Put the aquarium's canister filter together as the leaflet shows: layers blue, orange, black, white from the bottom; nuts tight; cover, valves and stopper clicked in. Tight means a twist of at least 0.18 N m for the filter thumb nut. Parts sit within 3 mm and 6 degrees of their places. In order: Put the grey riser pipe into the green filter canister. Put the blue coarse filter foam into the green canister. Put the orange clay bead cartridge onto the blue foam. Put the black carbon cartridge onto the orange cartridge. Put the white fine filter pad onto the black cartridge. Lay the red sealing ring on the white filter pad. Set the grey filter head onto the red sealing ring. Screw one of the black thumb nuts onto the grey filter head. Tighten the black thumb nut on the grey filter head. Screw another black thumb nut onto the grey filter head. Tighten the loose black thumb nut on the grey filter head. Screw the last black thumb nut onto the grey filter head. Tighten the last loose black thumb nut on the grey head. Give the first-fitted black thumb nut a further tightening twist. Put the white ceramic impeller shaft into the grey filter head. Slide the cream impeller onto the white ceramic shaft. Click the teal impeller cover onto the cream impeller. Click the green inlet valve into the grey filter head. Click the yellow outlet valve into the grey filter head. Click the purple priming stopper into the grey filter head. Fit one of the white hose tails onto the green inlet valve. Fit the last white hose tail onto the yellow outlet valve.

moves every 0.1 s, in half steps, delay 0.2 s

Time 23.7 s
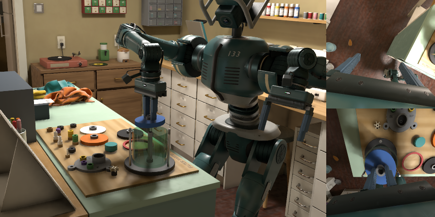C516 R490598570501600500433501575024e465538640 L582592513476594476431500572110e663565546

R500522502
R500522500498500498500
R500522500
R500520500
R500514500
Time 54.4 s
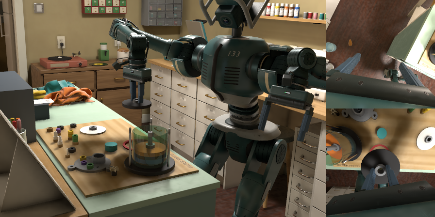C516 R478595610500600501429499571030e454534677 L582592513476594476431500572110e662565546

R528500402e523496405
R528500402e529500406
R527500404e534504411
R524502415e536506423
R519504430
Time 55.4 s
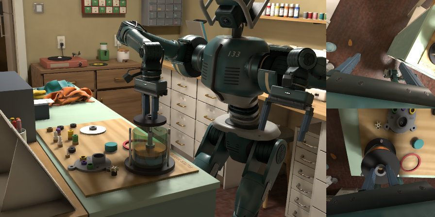C516 R490597569500600501430500571030e466535640 L582592513476594476431500572110e662565546

hold
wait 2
R500518502
R501534504500502498500
R501534504
R500526502
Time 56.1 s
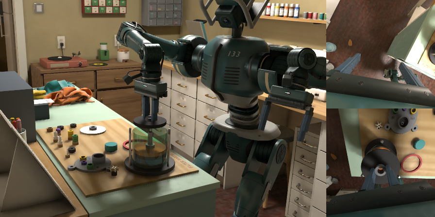C516 R490599569500600500430500571030e466536640 L582592513476594476431500572110e662565546

R502522502
R502520500
R500512500
hold
hold
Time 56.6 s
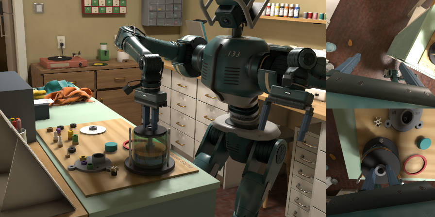C516 R490606570501600500430500572030e465540639 L582592513476594476431500572110e662565546

hold
R500516500
R500530500
R500536500500498500500
R500532498
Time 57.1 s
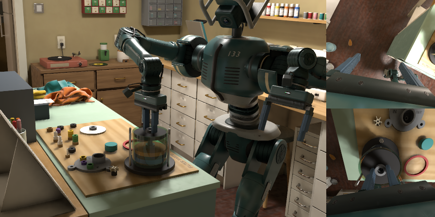C516 R490609570501600500430500572030e465541639 L582592513476594476431500572110e662565546

R502524500
R500516500
R500508500
hold
hold
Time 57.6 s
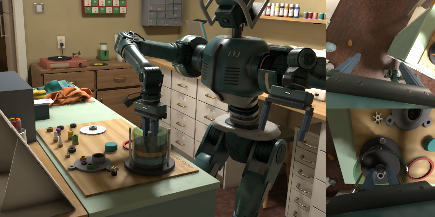C516 R490616570501600500430500571030e464545638 L582592513476594476431500572110e662565546

hold
R500502500500500500511
hold
hold
hold
R500496500
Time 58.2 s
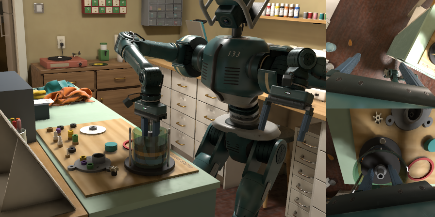C516 R490616570501600500430500571041e464545638 L582592513476594476431500572110e662565546

R500480500
R498458500e503472508
R495440507500502500500
R488432514500504500500
R478442528
R467458544500502500500
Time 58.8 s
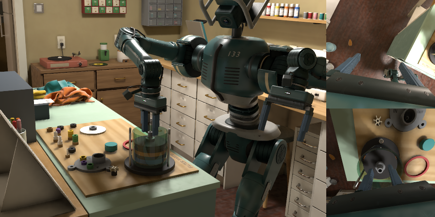C516 R489608570501600500430500572041e465540640 L582592513476594476431500572110e662566546

R457484560500504500500
R449506569502504500503
R444520576502504500500e469504578
R443526581500504500500
R441528581500504500500
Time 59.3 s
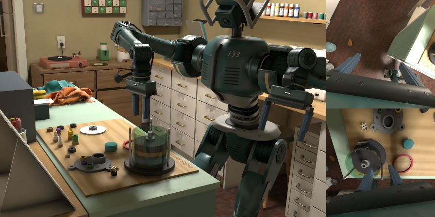C516 R480600584501600500432501574044e458537655 L582592513476594476431500572110e662566546

R441530583502504500500
R441530581502504500500
R441528581500504502503e492518586
R443528581500504502500e498518585
R443528581502504500500e503520579
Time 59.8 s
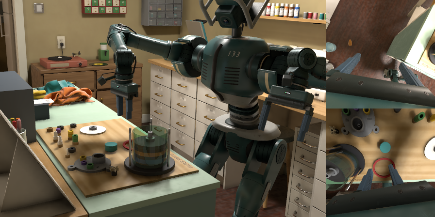C516 R462608608501600500436501577044e451542684 L582592513476594476431500572110e662565546

R441528583502504500500
R441528581500504502500
R443528581502504500500
R443528581502504500503
R441528581500504502500
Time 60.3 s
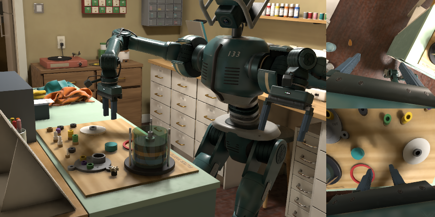C516 R447615629500600499438501579047e453548702 L582592513476594476431500572110e662565546

R443528581500504502500
R447528574502504500500
R454528564502504500500
R469524544
R482518525
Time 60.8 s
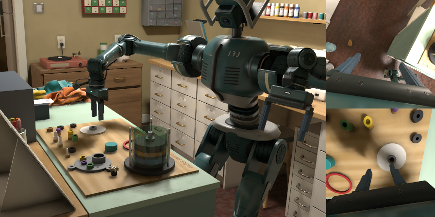C516 R431623650501600500441501581050e458556719 L582592513476594476431500572110e662565546

R491510510
hold
R500500500
hold
hold
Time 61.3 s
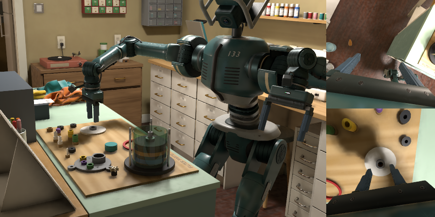C516 R426628657500600500442500581050e460557722 L582592513476594476431500572110e662565546

hold
R500518498500500500497e497498494
R500536498e494496489
R498538498
R500532498
R500524500
R500516500
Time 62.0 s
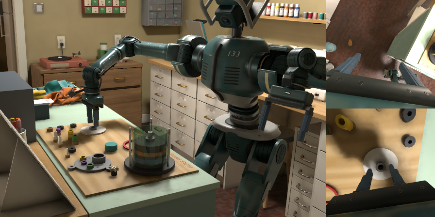C516 R426633656500600500442500582047e459557720 L582592513476594476431500572110e662565546

R500508500
hold
hold
R500500500500500502477
hold
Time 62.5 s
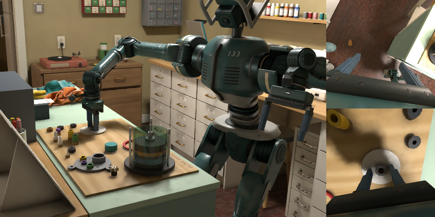C516 R426637656500600500442500582047e458558719 L582592513476594476431500572110e662565546

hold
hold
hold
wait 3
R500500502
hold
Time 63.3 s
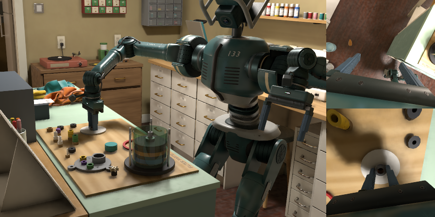C516 R426637656499600500442499582030e459558719 L582592513476594476431500572110e662565546

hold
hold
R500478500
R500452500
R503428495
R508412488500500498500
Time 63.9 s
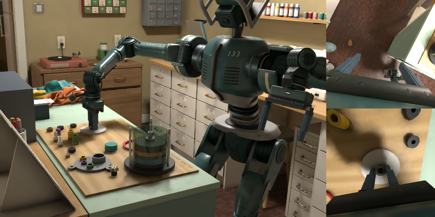C516 R426636657499600500442499582030e459558720 L582592513476594476431500572110e662565546

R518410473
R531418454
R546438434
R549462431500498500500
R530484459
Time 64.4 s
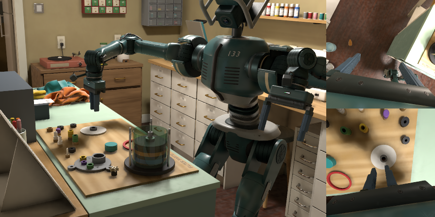C516 R432611649500600500442500581024e458553718 L582592513476594476431500572110e662565546

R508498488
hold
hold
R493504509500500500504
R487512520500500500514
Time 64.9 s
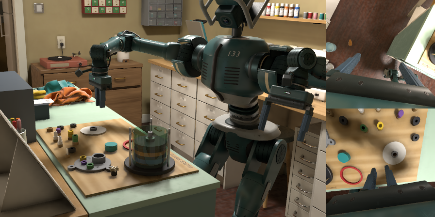C516 R437608642500600500441500581024e457551714 L582592513476594476431500572110e662565546

R477532532
R470552539500500500511
R469566544
R470566539500502500504
R478552528
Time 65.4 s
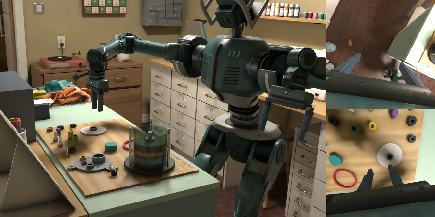C516 R432615648500600500441500581047e458554718 L582592513476594476431500572110e662565546

R487536518
R495518509
hold
hold
hold
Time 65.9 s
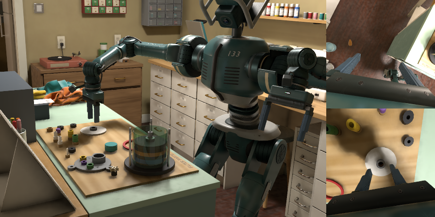C516 R427627655500600500442500582051e459558721 L582592513476594476431500572110e663565546

hold
R500500498
hold
R500500498
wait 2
R498518500500498500497
R498536502500498500496
R498540502
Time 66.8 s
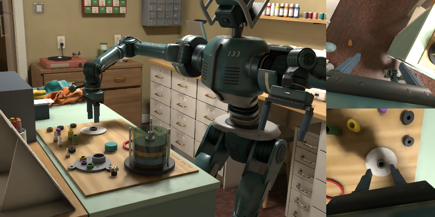C516 R427628654500600500442500581050e459558720 L582592513476594476431500572110e662565546

R500534502
R500524500
R500516500
R500508500
hold
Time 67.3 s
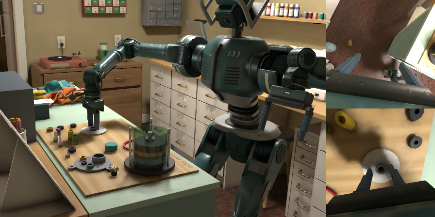C516 R427636655500600500442500581047e458559719 L582592513476594476431500572110e662565546

hold
R500500500500500500477
hold
hold
hold
hold
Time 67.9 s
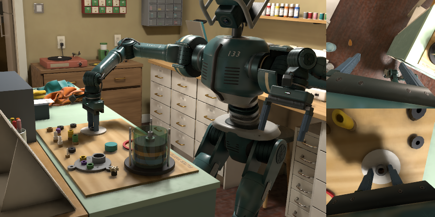C516 R427637655500600500442500581033e458559719 L582592513476594476431500572110e662565546

hold
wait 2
R500480500
R500454500
R501428496e505484505
R506412489e502480502
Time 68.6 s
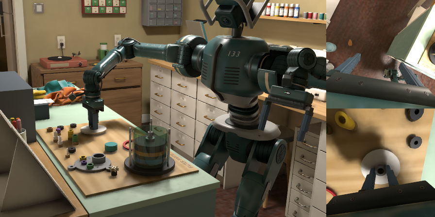C516 R427634655500600500442500581029e458559719 L582592513476594476431500572110e662565546

R518408473e496480490
R531418456e490476477
R544438438502498500500e484470464
R554458426500496500500
R559472419
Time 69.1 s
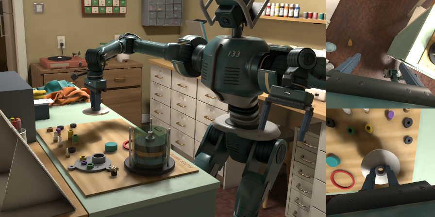C516 R434610645500600500441499581029e457552716 L582592513476594476431500572110e662565546

R563480414500498498500
R561482415500496498500
R561482417e487470421
R563482416498496500500
R563482414
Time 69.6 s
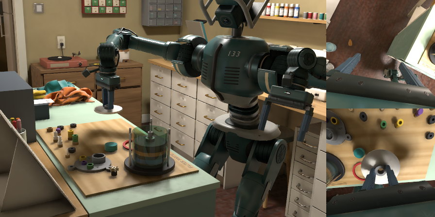C516 R450604623500600501439499579029e452545697 L582592513476594476431500572110e662565546

R561482415500498498500
R561480415500496498500
R563482416e513474411
R563482416498498500500
R561482417498496500500
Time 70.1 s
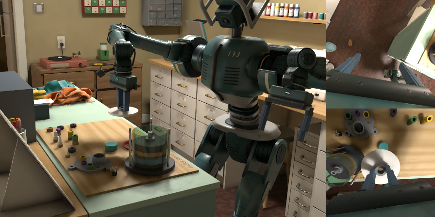C516 R468599599500600501436499577029e453539672 L582592513476594476431500572110e662565546

R561482419
R563484416
R558488421498498500500
R548498433498496500500e537496433
R536508451
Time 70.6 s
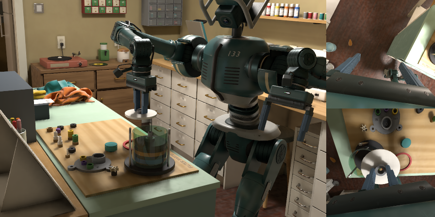C516 R483595579500600501435499576029e459536652 L582592513476594476431500572110e662565546

R522518472
R510522488
R501516496
hold
R500500500
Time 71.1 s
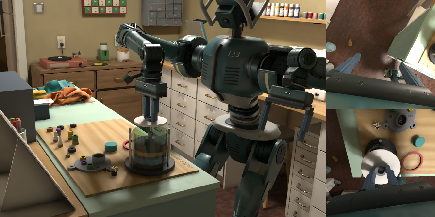C516 R490598569500600500434500575029e466537640 L582592513476594476431500572110e662565546

hold
R500502500
R500518502
R499536504
R498534502
R500524500
